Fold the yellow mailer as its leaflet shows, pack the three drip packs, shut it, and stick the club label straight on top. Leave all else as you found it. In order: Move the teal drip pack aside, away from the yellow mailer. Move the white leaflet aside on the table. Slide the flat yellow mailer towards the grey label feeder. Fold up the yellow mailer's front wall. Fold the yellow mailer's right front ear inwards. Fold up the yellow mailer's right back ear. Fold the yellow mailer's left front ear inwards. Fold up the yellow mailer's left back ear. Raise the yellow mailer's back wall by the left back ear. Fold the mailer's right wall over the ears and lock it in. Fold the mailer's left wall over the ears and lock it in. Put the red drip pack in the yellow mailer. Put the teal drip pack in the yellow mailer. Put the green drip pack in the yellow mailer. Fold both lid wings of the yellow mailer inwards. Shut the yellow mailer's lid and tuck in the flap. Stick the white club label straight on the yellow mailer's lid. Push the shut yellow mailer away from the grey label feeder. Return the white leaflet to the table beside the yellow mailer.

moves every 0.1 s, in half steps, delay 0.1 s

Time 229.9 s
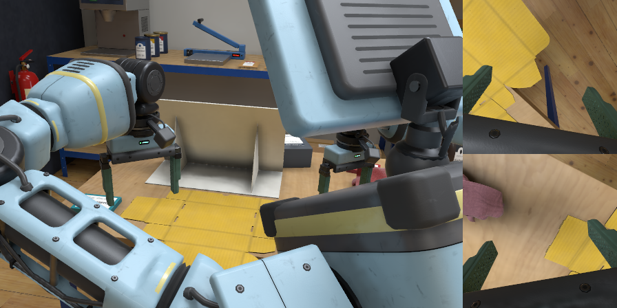C522 R574608456500600501411500454110e650564452 L467587413500600501411500454110e440545341

hold
R500496500 L500496500
R500486500e497506501 L500486500e495512507
R500474500e496504501 L500474500e494514511
R500464500e494492500 L500464500e497502509
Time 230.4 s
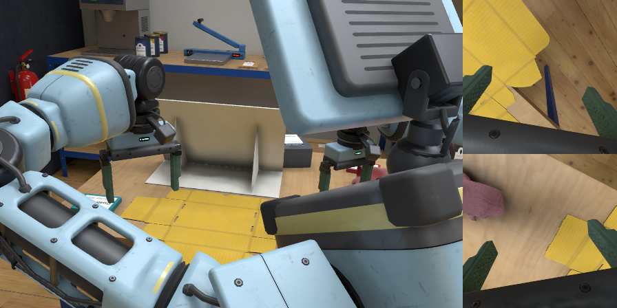C522 R573605456500600501411500454110e650564452 L467583413500600501411500454110e439546343

R500454500502500501500e494484498 L500454500502500501500e501492509
R500454500e494482498 L500454500e501488509
R500456500e494476498 L501454498e502482507
R500456500e495468496 L500456500e504476506
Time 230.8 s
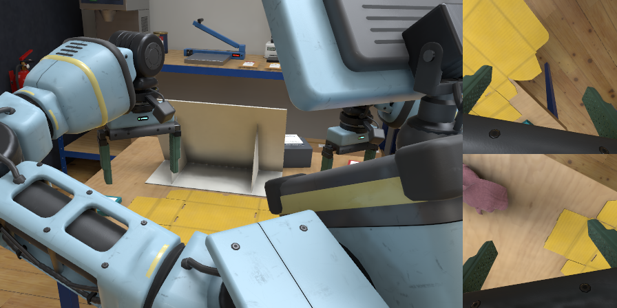C522 R573595456499600502411500454110e648560452 L467573412499600502411500454110e440543344

R500462500e497470497 L500462500e504476506
R500466500e498472495 L500466500e503478503
R500460500e498468495 L500460500e505472504
R500454500e498462495 L500454500e506468502
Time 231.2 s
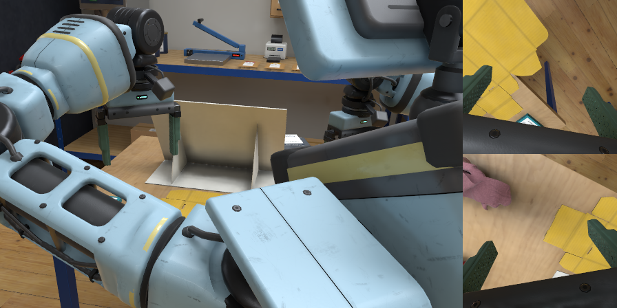C522 R573586456499600502411500454110e648553451 L467564412499600502411500454110e440538345

R500462500e498468495 L500462500e506472502
R500466500e498470493 L500466500502500501500e506474500
R500460500502500501500e499462491 L501460498e506470500
R500456500e500458489 L501456498e509466499
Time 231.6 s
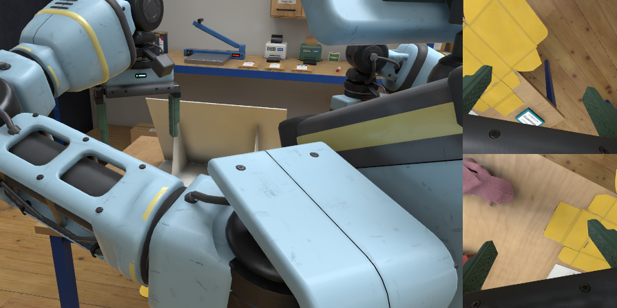C522 R573577456499600502411500454110e647545449 L467555412499600502411500454110e442531345

R501456498e500458489 L500458500e511464500
R500460500e498460489 L500460500e513468500
R500464500e498462487 L500464500e515472501
R500466500e500460483 L499466502e517472500
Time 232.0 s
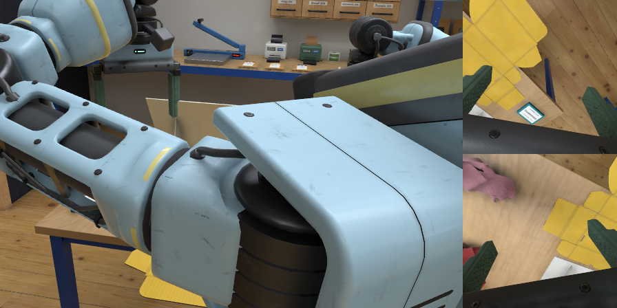C522 R573568456499600503411500454110e647536447 L467546412499600502411500454110e444524345

R500476500498500499500e501462481 L499478502498500499500e518474498
Re499478485 Le515490501
R500506500496500499500 L499506502498500499500
L499508502498500499500
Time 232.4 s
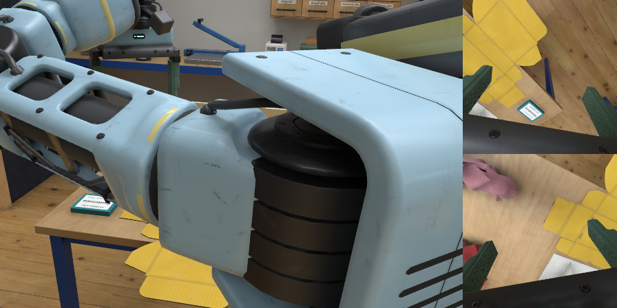C522 R574566456500600501411500454110e647532443 L467544412500600501411500454110e447522345

hold
hold
hold
L500498500
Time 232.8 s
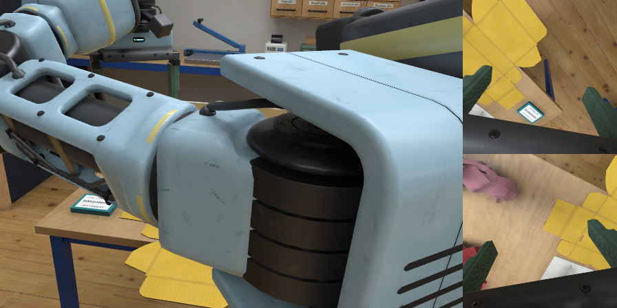C522 R574566456500600500411500454110e647532444 L467544413500600501411500454110e447522345

R499498502 B501501499
B502504498
B503507496
B505509494
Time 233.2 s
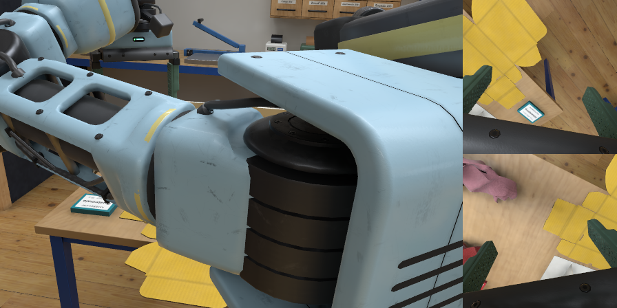C522 R573566456500600500411500455110e646532443 L466544413499600501411500455110e446522346

B506511492
B508513491
B509516490
B510518489
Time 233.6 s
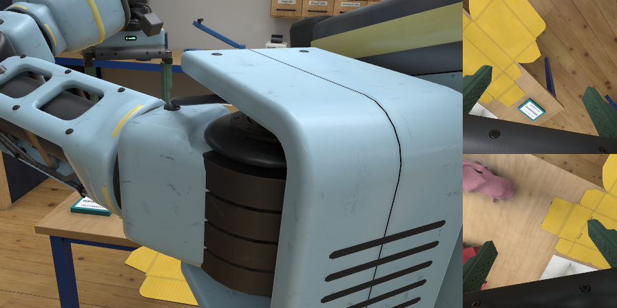C522 R570566457500600500410500457110e643532442 L462544417499600501410500457110e440522350

B511520487
B512522485
B514525484
B515526483
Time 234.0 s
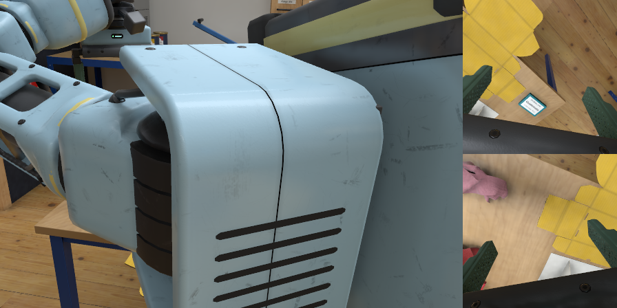C522 R565566457500600501408500461110e637532439 L455544422499600501408500461110e430522356

B516528481
B516529480
B517531480
B519533479
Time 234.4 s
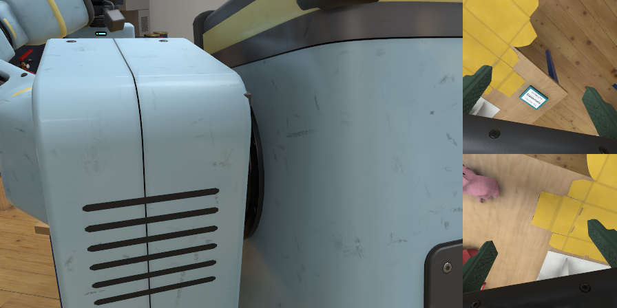C522 R559566458500600501406500466110e631532437 L447544429500600501406500466110e421522363

B520535477
B521536476
B520536476
B521537476
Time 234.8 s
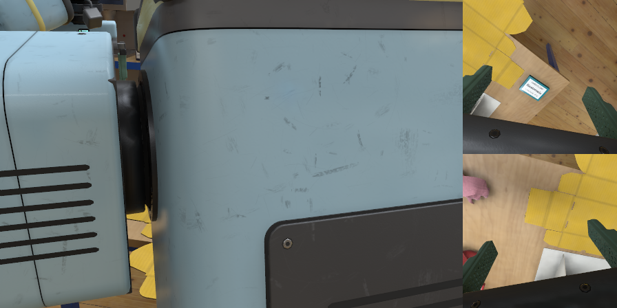C522 R549566461500600501404500474110e618532434 L436544440500600501404500474110e403522378

B522538475
B522538475
B522538474
B523539474
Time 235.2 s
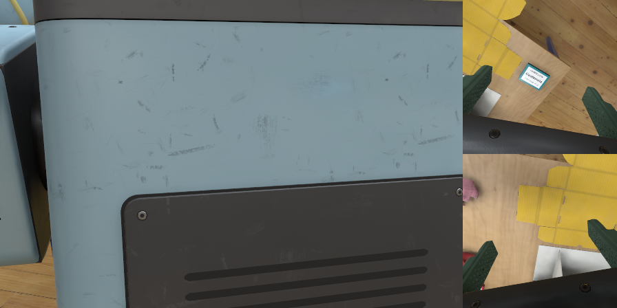C522 R540566464500600501402500481110e607532432 L426544452500600501402500481110e388522393

B523540474
B522540474
B522540474
B522539474
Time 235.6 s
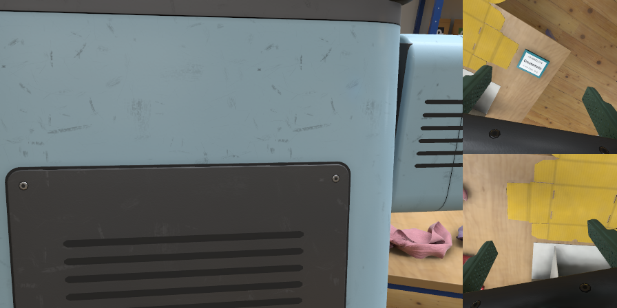C522 R531566468500600501401500489110e596532430 L416544465500600501401500489110e374522409

B522538474
B522537475
B522537476
B521537476
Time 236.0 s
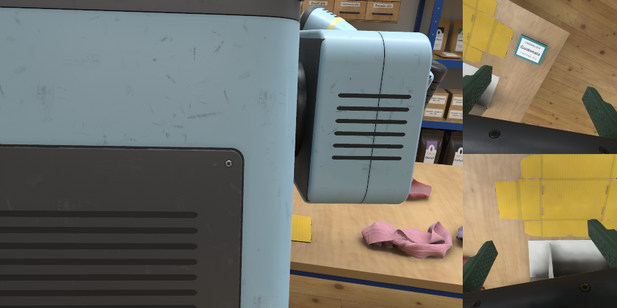C522 R524566472500600501400500497110e585532430 L409544478500600501400500497110e362522426

B520536476
B519535477
B519533478
B518531480
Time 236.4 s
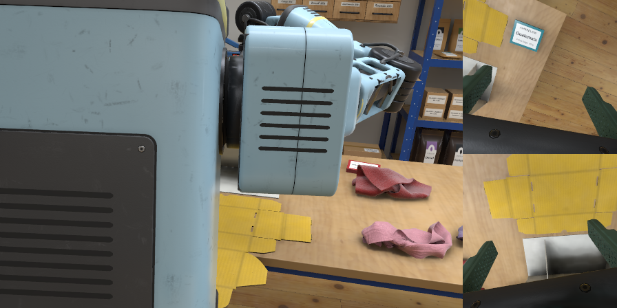C522 R516566477500600501400500504110e574532430 L402544491500600501400500504110e352522442

B517530480
B516528481
B515526483
B514525484
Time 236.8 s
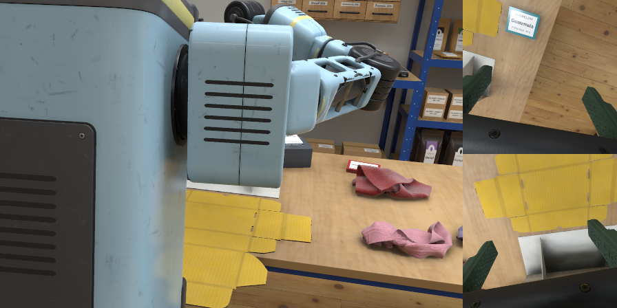C522 R511566481500600500400500509110e566532431 L398544502500600501400500509110e345522456

B512523485
B511521486
B510518488
B509516490
